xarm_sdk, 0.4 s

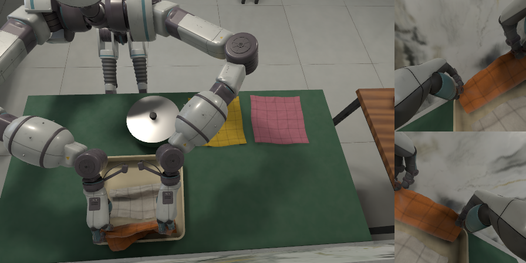R 942 51 910, 33 0 -94, 94 -2 33, 0, tips 14 61 150, 28 57 153, 6 80 153. L 938 256 909, 33 0 -94, -94 2 -33, 0, tips 24 -65 149, 30 -84 154, 6 -52 150. Base. Camera 1025 309 1850, -42 8 -90, 8 100 5
right.set_servo_cartesian([942.1, 50.9, 910.4, 160.7, -0.3, 88.8])
right.set_gripper_position(0)
right.move_thumb(13.7, 60.7, 150.1)
right.move_index(28.4, 57.1, 152.9)
right.move_middle(5.6, 80.2, 153.3)
left.set_servo_cartesian([938.2, 255.5, 909.4, -160.8, 0.1, -91.1])
left.set_gripper_position(0)
left.move_thumb(24.4, -65.2, 148.9)
left.move_index(30.5, -84.2, 153.9)
left.move_middle(6.4, -51.7, 149.6)
base.move(0.0, 0.0, 0.0)

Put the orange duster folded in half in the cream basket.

right.set_servo_cartesian([915.8, 49.9, 901.4, 157.5, -0.1, 88.8])
right.move_thumb(24.1, 82.7, 140.2)
right.move_index(28.8, 41.2, 145.2)
right.move_middle(5.7, 72.6, 150.8)
left.set_servo_cartesian([910.6, 255.1, 901.5, -157.7, 0.0, -91.1])
left.move_thumb(24.9, -80.5, 141.1)
left.move_index(29.9, -67.5, 149.3)
left.move_middle(6.6, -50.6, 149.2)
base.move(-0.1, 0.1, 0.0)
